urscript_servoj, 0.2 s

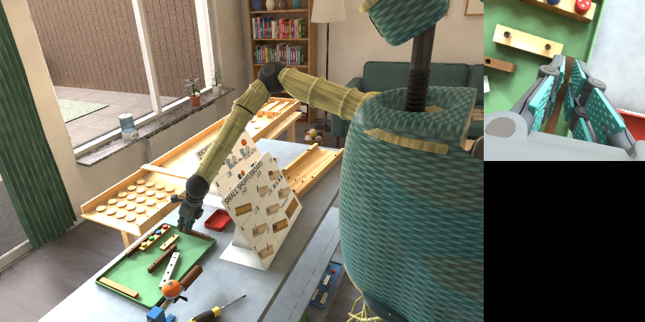R joints 106 10 41 94 71 40 93, 832 26 64, 43 3 -90, 7 -100 0, 11. Torso joints 776. Base. Camera -88 845 928, 53 -72 -44, -82 -56 -8
servoj([1.8448, 0.1789, 0.7153, 1.6340, 1.2349, 0.6897, 1.6185])
rq_move(229)
set_torso([0.776])
set_base([0.000, 0.000, 0.0000])

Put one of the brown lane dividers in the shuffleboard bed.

servoj([1.9063, 0.2237, 0.7202, 1.6866, 1.2960, 0.7395, 1.6466])
rq_move(255)
set_base([0.000, 0.000, -0.0001])
